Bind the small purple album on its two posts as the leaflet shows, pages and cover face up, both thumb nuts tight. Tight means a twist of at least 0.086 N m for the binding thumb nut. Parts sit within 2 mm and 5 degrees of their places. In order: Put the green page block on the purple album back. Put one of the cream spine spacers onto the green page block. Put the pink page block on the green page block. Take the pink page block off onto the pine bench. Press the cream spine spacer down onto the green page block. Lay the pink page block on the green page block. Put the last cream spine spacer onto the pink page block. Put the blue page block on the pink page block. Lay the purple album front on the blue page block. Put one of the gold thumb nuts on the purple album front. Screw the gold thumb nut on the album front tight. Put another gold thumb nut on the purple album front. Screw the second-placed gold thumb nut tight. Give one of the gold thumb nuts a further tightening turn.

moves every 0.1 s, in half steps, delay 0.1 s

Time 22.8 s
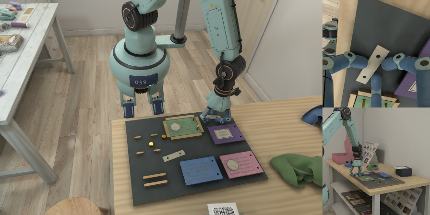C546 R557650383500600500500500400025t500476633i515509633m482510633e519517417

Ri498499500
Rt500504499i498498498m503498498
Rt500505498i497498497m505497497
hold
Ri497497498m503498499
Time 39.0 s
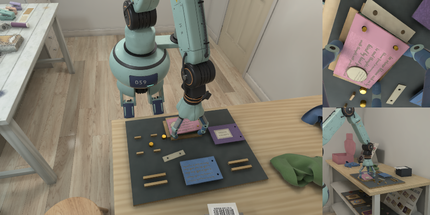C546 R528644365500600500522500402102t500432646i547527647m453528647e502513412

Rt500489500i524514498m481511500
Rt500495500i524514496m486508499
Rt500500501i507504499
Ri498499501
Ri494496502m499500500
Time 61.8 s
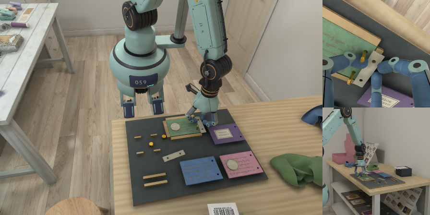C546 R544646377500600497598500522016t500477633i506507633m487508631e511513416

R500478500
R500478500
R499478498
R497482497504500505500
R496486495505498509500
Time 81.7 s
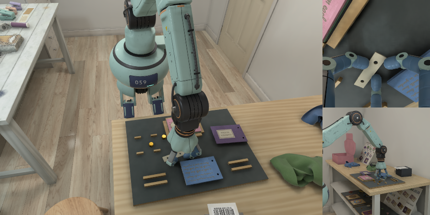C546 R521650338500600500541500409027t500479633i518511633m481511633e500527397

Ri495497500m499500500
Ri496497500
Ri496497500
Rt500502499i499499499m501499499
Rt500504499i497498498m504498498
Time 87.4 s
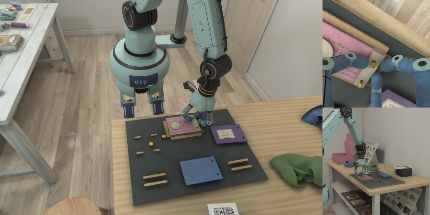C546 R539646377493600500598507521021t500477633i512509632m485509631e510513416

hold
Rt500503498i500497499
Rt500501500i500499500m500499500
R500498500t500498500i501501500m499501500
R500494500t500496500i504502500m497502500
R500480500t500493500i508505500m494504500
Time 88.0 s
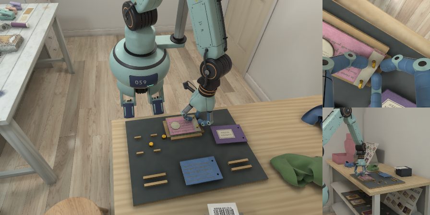C546 R539645377493600500598507521022t500476633i513509632m485509631e510513416

R501462498t500489503i519510507m484509508
R501448483500506500500t500483511i523512512m479512513
R502444462500514500500t500469512i533518512m468518513
R502464441499528498500t500467509i531517508m469517508
R504490428499542498500t500472503i523513502m477513502
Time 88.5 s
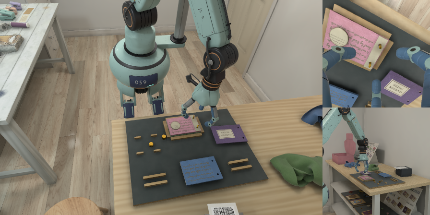C546 R539633372493600501599506513087t500448645i544526646m456526646e507509419

R505504430499550498500i514508500m486508500
R503504439498556499500
R501504448498560499500
R501504452498558499500i501500500
R503502453497558497500
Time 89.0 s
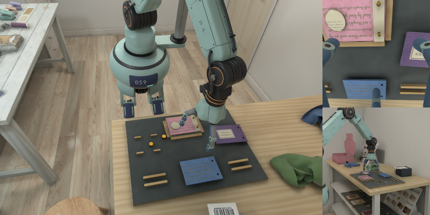C546 R540634353496600503590505457131t500427646i564537647m436537647e507517409

R503502453497560497500
R501504454498560499500
R503504453496558499500
R502504449496556499500
R502504443496554499500
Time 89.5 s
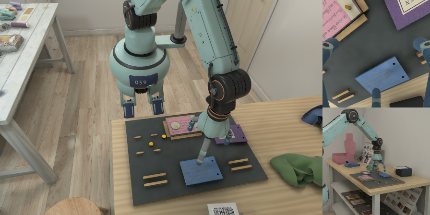C546 R541635341499600502557502418131t500427646i564537647m436537647e508523404

R504504436498548499500
R503504432498540499500
R502504443498530501500
R501502460498516501500
R502500479498508499500
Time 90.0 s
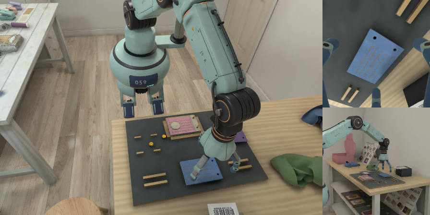C546 R542636324500600501521501402131t500427646i564537647m436537647e509536395

hold
hold
R500500500
R499502498
R492510494500498500500
R487518489
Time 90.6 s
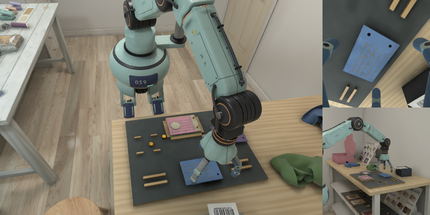C546 R542636323500600500520500402131t500427646i564537647m436537647e509537394

R483530486500498500500
R486538487
R492532494
R498524499
R500512500
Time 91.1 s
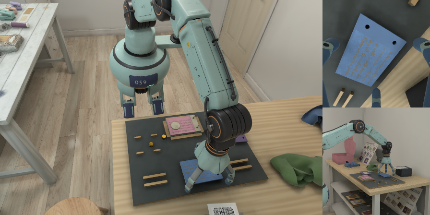C546 R539643320500600500521500402131t500427646i564537647m436537647e508542391

hold
hold
Rt500507500i495497500m505497500
Rt500513500i490494500m510494500
Ri490494500m510494500
Rt500507500i490494500m510494500
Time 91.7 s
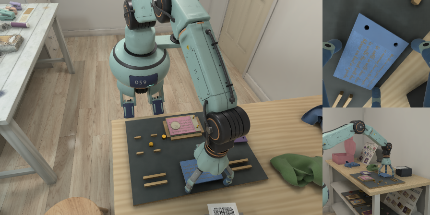C546 R539645320500600500521500402119t500433647i559534647m441534647e508542391

Rt500500501i496498500m504497500
Rt500496501i497498501
Rt500501501i495497501m505496501
Rt500501501i494496501m506496501
Rt500508500i490494500m510495500
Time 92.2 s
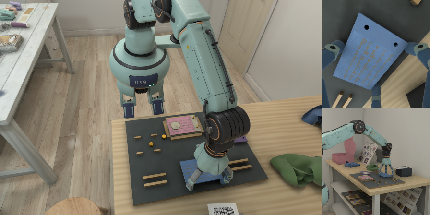C546 R539645320500600500521500402105t500435647i550529647m449529647e508542391

hold
Rt500510499i493495499m507495499
Ri495494499m504494500
Rt500508500
R500498500i497493500m502494500
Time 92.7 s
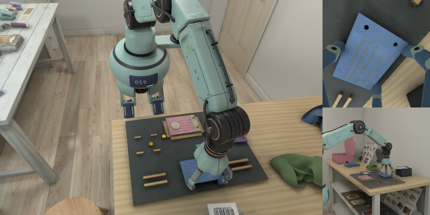C546 R539645320500600500521500402097t500436646i545528647m455528647e508542391

R500484500
R501468502
R498452507
R495446520i498493500m502494500
R490462551
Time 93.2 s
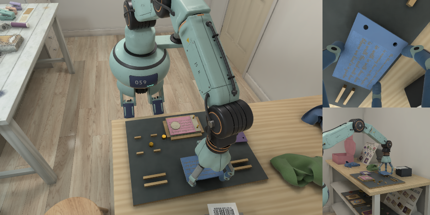C546 R539639321500600500521500402097t500436646i545527647m455527647e507538393

R482482582
R476492598i499494500m501493500
R475496601
R477498600
R478500602501498502500
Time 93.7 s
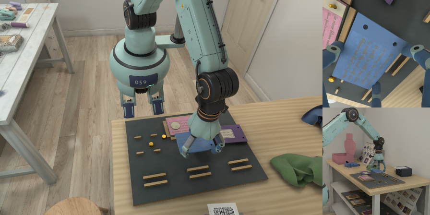C546 R533633345500600499521499402098t500435646i546527647m454527647e502515409

R477502594
R480508583
R488518551
R494526523
R500518506
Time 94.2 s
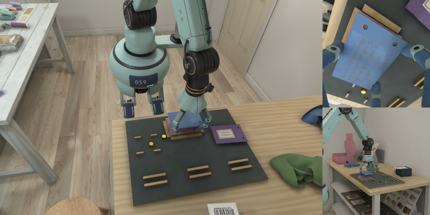C546 R528635365500600499522499403098t500435646i546527647m454527647e500508417

R500506500502500499500
hold
hold
hold
R499504498
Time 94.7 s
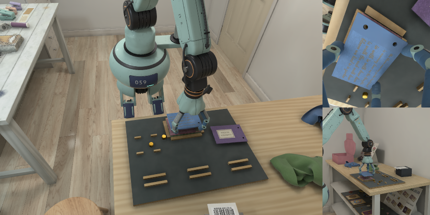C546 R528638366500600500522500403098t500435646i546527647m454527647e500509416

R499506498
R499508498
R500510500
R500510500
R500510500
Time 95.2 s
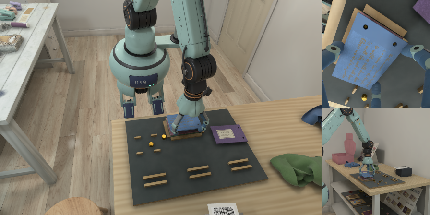C546 R528640366500600500522500403098t500435646i546527647m454527647e501510414

R500510500
R500508500
R500508500
R500508500
R500506500
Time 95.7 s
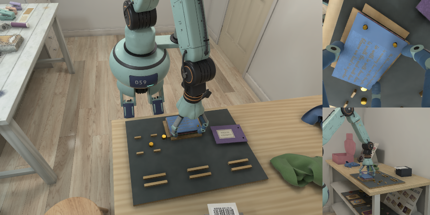C546 R528642366500600500522500403098t500435646i546527647m454527647e502512413

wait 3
Rt500505501i499497500m501497500
Rt500499500i500500501m500500501
Rt500498500i502501500m498501500
Rt500496500i504502500m496502500
Rt500492499i512506499m488506499
Rt500485499i520511499m480511499
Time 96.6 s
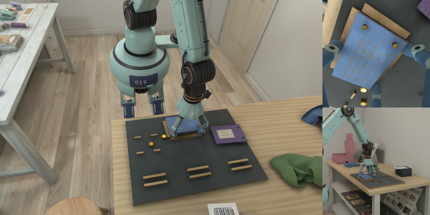C546 R528643366500600500522500403105t500431646i548529647m451528647e502512413

Rt500491500
Rt500497501
hold
Ri501500500
Rt500501500
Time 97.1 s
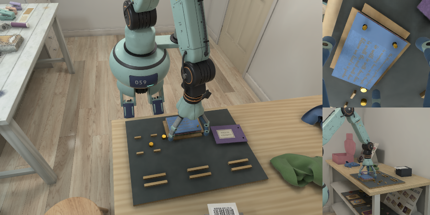C546 R528643366500600500522500403140t500421646i567539646m433539646e502512413

hold
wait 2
R500484500t500503501i496498501m504498501
R504466501t500511503i486492504m515492504
R524456497t500504501i495497502m505497502
R548456494t500511502i486491503m515492503
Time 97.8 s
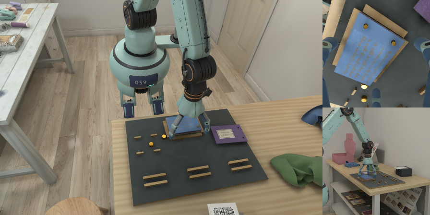C546 R528639366500600500522500403130t500426648i563536648m437536648e501510415

R576476490t500497499i502501499m498501499
R599498490500502500500t500506500i491495500m509495500
R607508490t500495498i509505497m491505497
R605508488t500496498
R601506490
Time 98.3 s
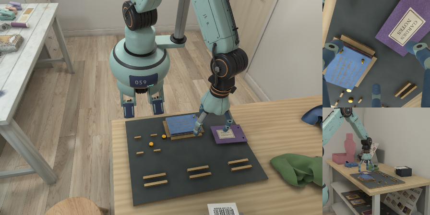C546 R550634364499600500521500402113t500432648i554531649m446531649e510514415

R589506491499502498500
R567506493
R546504495
R522502498
hold
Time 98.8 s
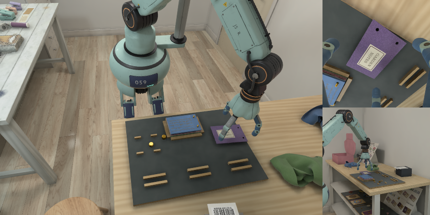C546 R571635362500600500521500402130t500427646i563536647m437536647e521523412

hold
R499498498500500500500
hold
R499506496500502500500
R493516490500506500500
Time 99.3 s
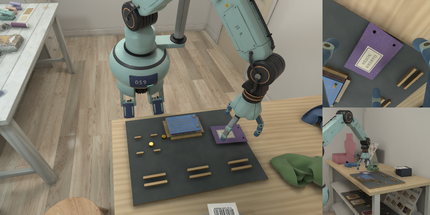C546 R572635361500600500521500402130t500427646i563536647m437536647e522523412

R490524486500508500500
R492534486500508500500
R495536489500506500500
R496530495
R498520501
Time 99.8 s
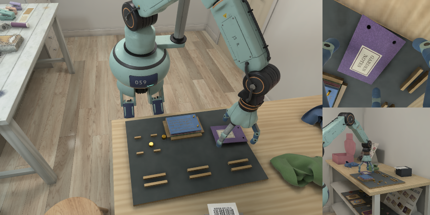C546 R570643358500600500515500401130t500427646i563536647m437536647e523528409

hold
hold
hold
Rt500515500i490495500m509494500
hold
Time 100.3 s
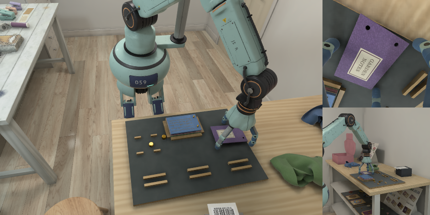C546 R570645358500600500514500401129t500427646i563536647m437536647e523529408

Ri491495500m509495500
Rt500500501i491494500m504498500
Rt500493500i500499500m501499500
Rt500498501i499498501m504497501
Rt500499500i499499500
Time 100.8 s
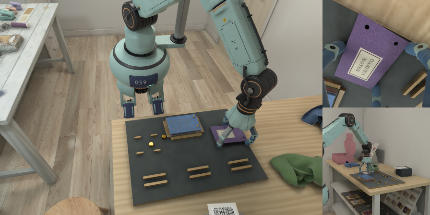C546 R570645358500600500514500401110t500435647i552530647m446531647e523529408

Rt500505500i494497500m507496500
hold
Rt500505500i495497500m505497500
Rt500506500i495496500m504497500
R500490500m504496500
R502472499
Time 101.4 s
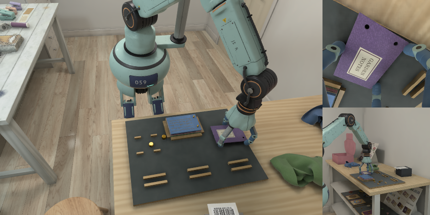C546 R570645358500600500514500401102t500436647i549529647m452529647e523529408

R494454500i497496500
R478444504
R451454510
R415474516500496500500
R392492521500492500500
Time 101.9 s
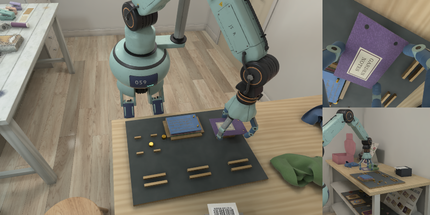C546 R562633360500600500515500401101t500437647i548529647m452529647e515518413

R384498523501492502500
R388500522501492502500
R396502522502494501500
R420512517502496501500
R453526509i498496500m502495500
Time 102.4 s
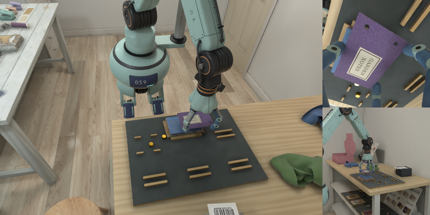C546 R532634365500600500522500402101t500437647i548529647m452529647e501508417

R480526504
hold
R500502500
hold
hold
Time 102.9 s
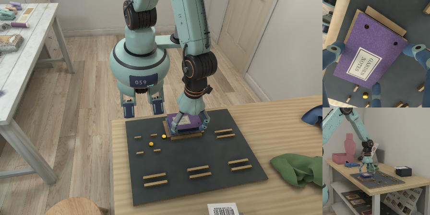C546 R528638366500600500522500402101t500436647i548529647m452528647e500509416

R500502500
R498506499
R498510499
R500510500
R500510500
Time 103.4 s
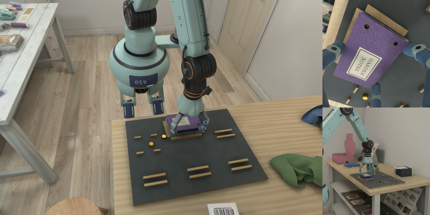C546 R527639366500600500522500402101t500436647i548529647m452528647e501510415

R500510500
R500508500
R500508500
R500508500
hold
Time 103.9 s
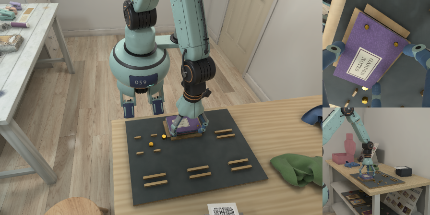C546 R527642366500600500522501402101t500436647i548529647m452528647e501511413

R500500500
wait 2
Rt500504501i500497500m501497500
Rt500499502i506501502m495501502
Rt500490502i511505502m490505502
Rt500485500i519510500m481511500
Ri513509499m486509499
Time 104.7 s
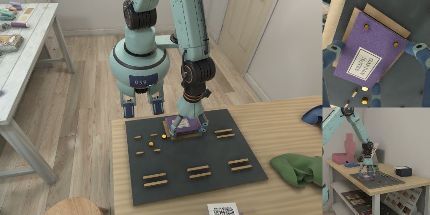C546 R527642366500600500522501402111t500433648i554530648m447530649e501511413

Rt500493499i511507498m488507498
Rt500496499
Rt500497499i504502499
Rt500498499
R500490500t500512500i490494500m510494500
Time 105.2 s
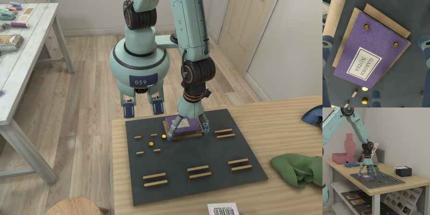C546 R527642366500600500522500402142t500418647i570541647m429541647e501511413

R500474500t500513500i490494500
R493464496500490500500t500512500i491495499m509495499
R476464488500474500500t500507499i492495499m508496499
R465472481500458500500t500505500i491495500m509495500
R462484478500442500500t500505500i490494500m510494500
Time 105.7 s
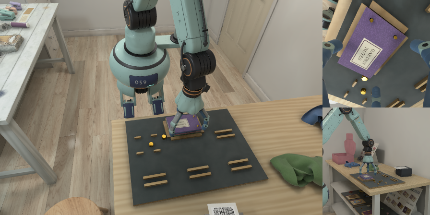C546 R524634364500600500535500406116t500434647i557533647m443533647e497507417

R467492478500432500500t500506500i490494500m510494500
R472496481500426500500t500507500i490494500m510494500
R472500483500422500500t500508500i490494500m510494500
R475500486500422500500t500508500i490494500m510494500
R477500486500422500500t500508500i489494500m510494500
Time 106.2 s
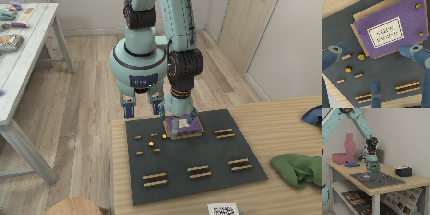C546 R516633359500600500582500443089t500443647i543525647m457525647e494508416

R478500488500420500500t500508500i489494500m511494500
R478500488500420500500t500509500i489494500m511494500
R477500486500420500500t500512500i489494500m511494500
R477500486500420500500t500512500i489494500m511494500
R475500484500422500500t500512500i495497500m506496500
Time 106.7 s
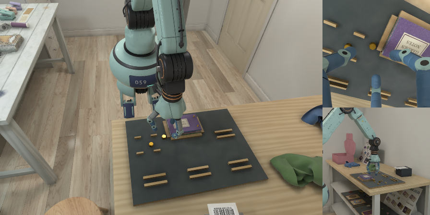C546 R509632355501600500597499523051t500459647i526515647m474515647e491508414

R470502484500422500500t500512500i495497500m505497500
R465504481500428500500t500512500i497498500m504498500
R465508479500436500500t500502499i496497498m505498498
R465516479498448501500t500508497i486492494m514492494
R472526483498464501500t500503499i496498498m504498498
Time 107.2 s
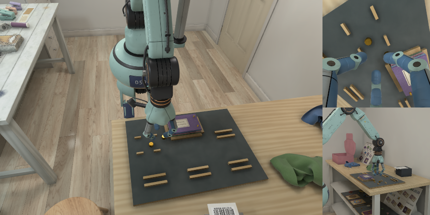C546 R501633350501600501566499575031t500474647i519511647m481511647e489510411

R485532492t500511497i491495496m509494496
R495528497t500500502i507504503m493504503
R500514500500500500500t500501500i500500501m500500501
Rt500497502i507504503m492505503
hold
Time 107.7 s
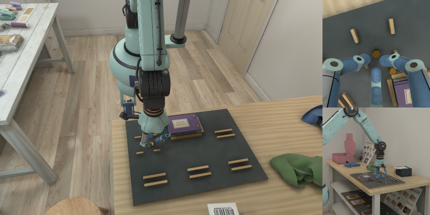C546 R498640348500600500553500585019t500479645i514508645m486508645e488514406

hold
R492512500m498501501
R486524502i501501501
R490526501
R498524501
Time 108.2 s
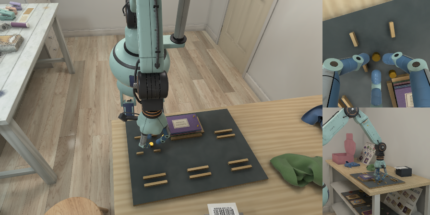C546 R496642348500600500553500585027t500478646i518510646m481511647e487515405

R500514500
hold
R500500500
hold
Rt500505500i495497500m504497500
hold
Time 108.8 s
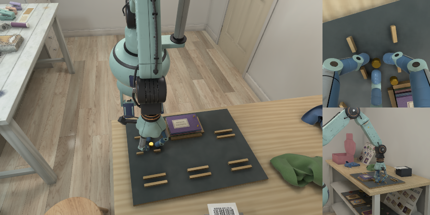C546 R496646348500600500553500585028t500478646i519511647m481511647e487517403

Rt500505500i495497500m505497500
Rt500505500i495497500m505498500
Rt500505500i495497500m505498500
Rt500505500i495497499m505497499
Rt500502499i496497498m504498498
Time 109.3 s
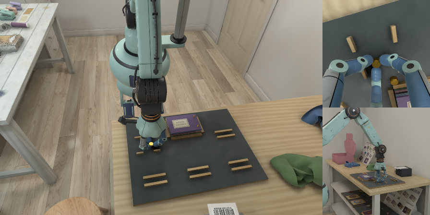C546 R496646348500600500553500585013t500486647i513507648m487508648e487517403

R500502500t500505497i492495495m508496495
Rt500506496i490494494m509495494
Ri491495495
Ri491496495m508495496
hold
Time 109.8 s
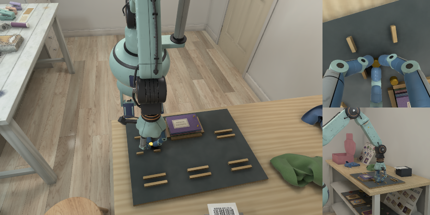C546 R496646348500600500553500585011t500486646i512506647m488507646e487517403

hold
R500484500
R500468500
R500456500
R504452501500498500500
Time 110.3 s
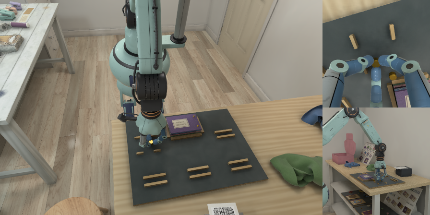C546 R496640348500600500553500585011t500486646i511506646m488507646e487513407

R526458511500492500500
R552466522500484500500
R571482529501470502500
R578496532501458502500
R573500531502448499500
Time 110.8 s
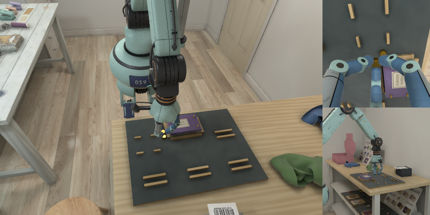C546 R508633353499600500537500593011t500486646i511506646m488507646e490509412

R571500529501442498500
R572500531501440498500
R572502531500444500500
R573502531500452500500
R571500529501462498500
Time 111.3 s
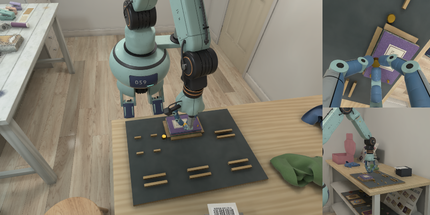C546 R530633363499600500481500598011t500486646i511506646m488507646e500509416

R559500523501476498500
R540500516500488500500
R519500509
hold
hold
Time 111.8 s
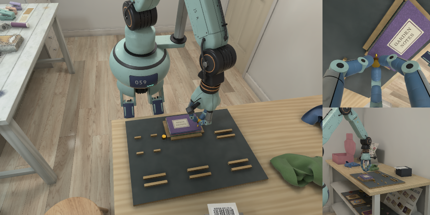C546 R539633367499600500469500595011t500486646i511506646m488507646e504509418

hold
R500502500
R500508500
R500512500
R500512500
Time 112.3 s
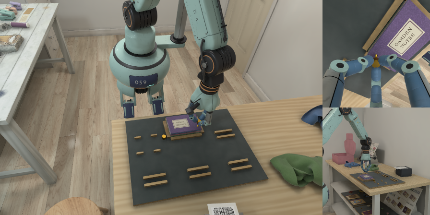C546 R539634367500600500469500595011t500486646i511506646m488507646e505510417

R500510500i492496496m507495496
R500510500
R500512500
R500512500
R500510500
